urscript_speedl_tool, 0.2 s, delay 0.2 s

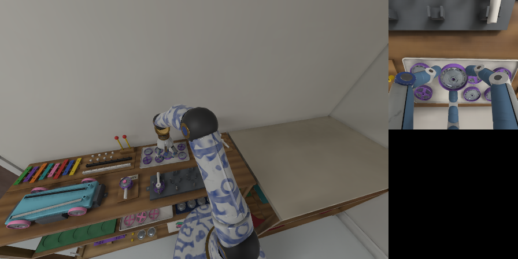R -160 629 486, -1 100 -1, -96 -1 29, 50, tips 0 -33 147, 29 17 147, -29 17 146. Base. Camera 1485, 0 66 75, 100 0 0

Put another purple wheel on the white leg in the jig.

speedl(in_tool([0.227, -0.027, -0.045, 0.00, 0.00, 0.00]), a=5)
rq_move(190)
set_thumb([0.000, 0.000, 0.000])
set_index([0.000, 0.000, 0.000])
set_middle([0.000, 0.000, 0.000])
set_base([0.000, 0.000, 0.00])
